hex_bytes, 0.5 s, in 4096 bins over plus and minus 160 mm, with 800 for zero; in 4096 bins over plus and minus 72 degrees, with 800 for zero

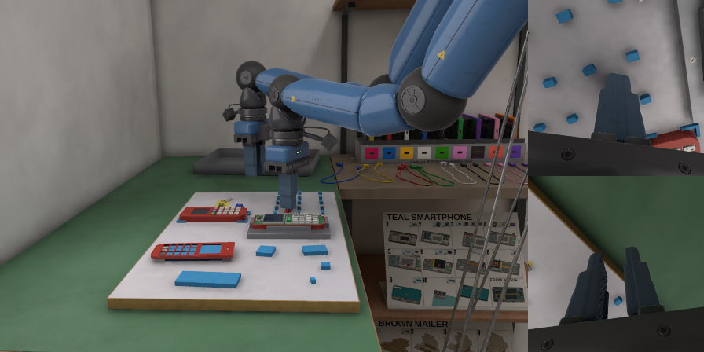R -29 255 1176, 0 100 0, 57 0 82, 20. L 43 283 980, 0 100 0, -56 0 -83, 0. Base. Camera 322, -1 22 97, 100 3 0

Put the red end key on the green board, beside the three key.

800800800800800800C8C79B7FB78B800800800C98800800800
